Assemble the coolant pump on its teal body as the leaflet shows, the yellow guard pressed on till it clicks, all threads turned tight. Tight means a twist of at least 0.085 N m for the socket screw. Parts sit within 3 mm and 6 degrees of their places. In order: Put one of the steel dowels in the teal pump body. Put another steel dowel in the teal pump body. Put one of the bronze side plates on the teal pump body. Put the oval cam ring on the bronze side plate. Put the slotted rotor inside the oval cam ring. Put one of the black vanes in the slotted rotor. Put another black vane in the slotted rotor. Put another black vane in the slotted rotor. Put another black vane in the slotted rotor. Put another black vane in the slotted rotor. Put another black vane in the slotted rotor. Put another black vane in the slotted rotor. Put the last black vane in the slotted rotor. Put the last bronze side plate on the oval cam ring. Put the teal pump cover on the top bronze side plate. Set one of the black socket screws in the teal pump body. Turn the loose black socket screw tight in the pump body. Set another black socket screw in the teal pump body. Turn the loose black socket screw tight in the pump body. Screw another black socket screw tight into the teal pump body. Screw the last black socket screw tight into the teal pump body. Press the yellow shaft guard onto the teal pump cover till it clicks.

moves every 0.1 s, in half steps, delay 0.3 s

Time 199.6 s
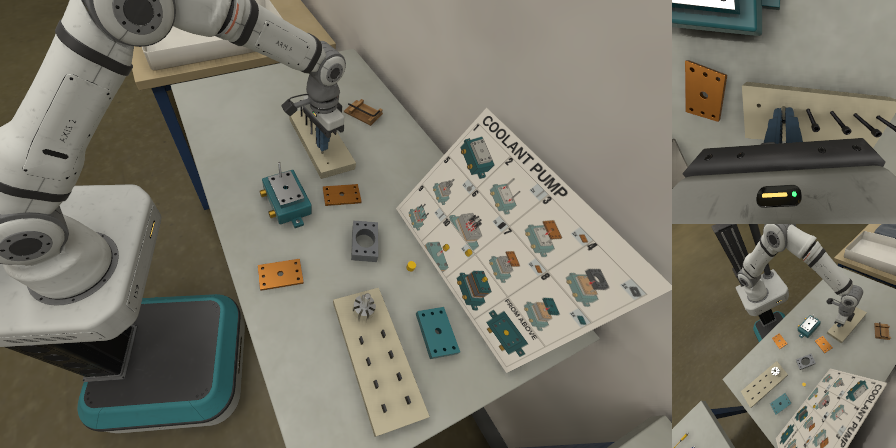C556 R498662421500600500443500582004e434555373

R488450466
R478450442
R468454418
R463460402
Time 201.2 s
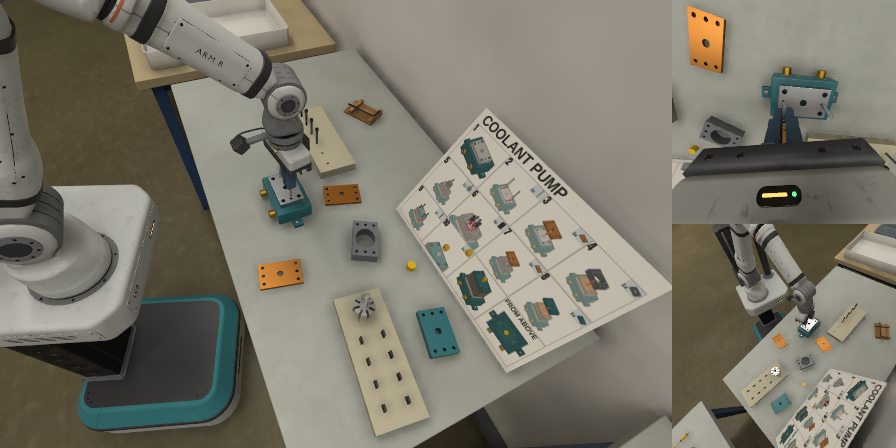C556 R481648376500600500443500582004e413533346

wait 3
R500500500
R502504500
R502506500
R500506500
R498506500
R500506500
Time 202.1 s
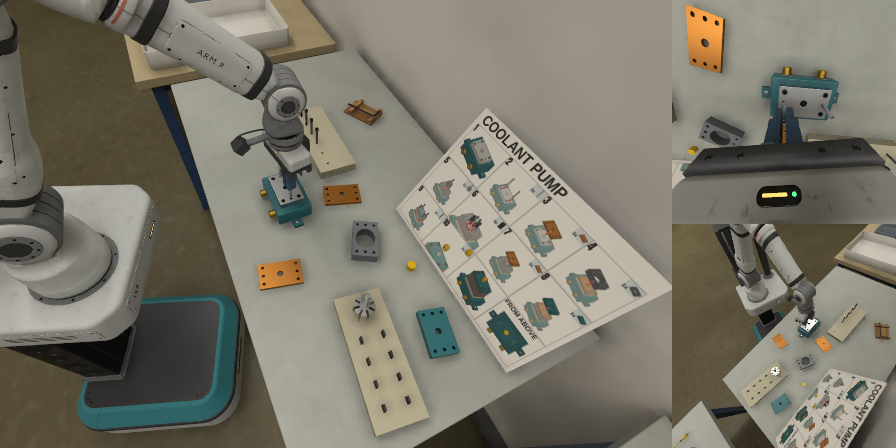C556 R481649376500600500443500582004e413533346

R500508500
R500510500
R500510500
R500510500
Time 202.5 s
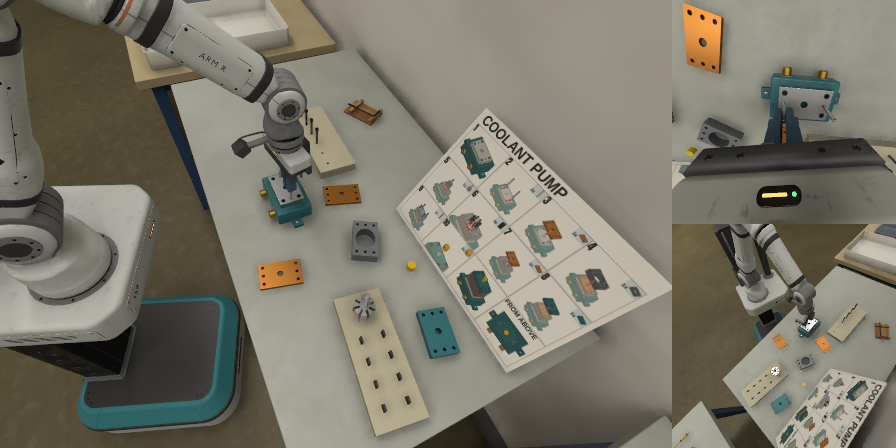C556 R481650376500600500443500582004e414534347

R498510500
R498508500
R500506500
hold
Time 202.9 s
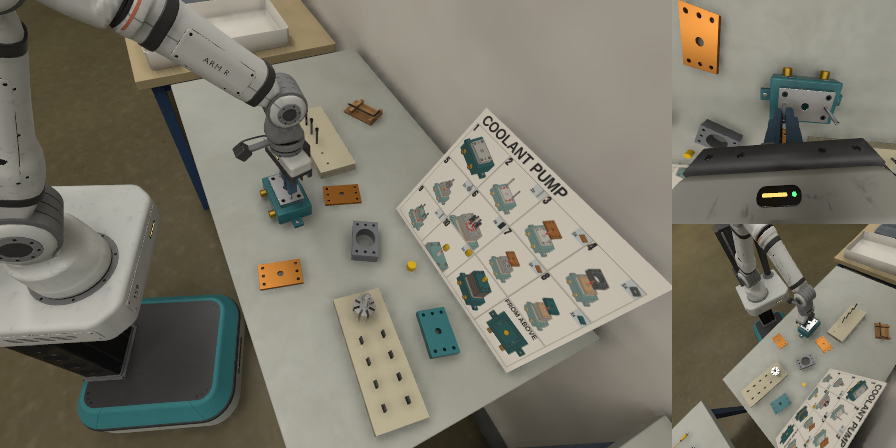C556 R481652376500600500443500582004e416534347

hold
R500500500
hold
hold
hold
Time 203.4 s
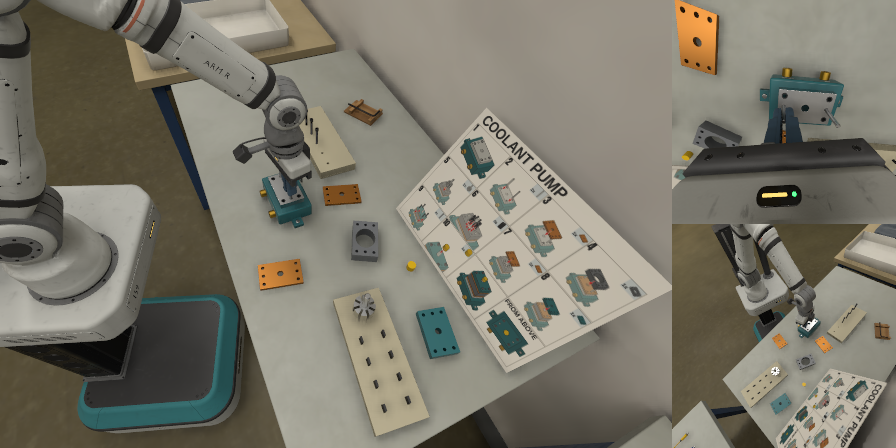C556 R481653376500600500443500582004e416535347

R500500500500500500511
hold
hold
hold
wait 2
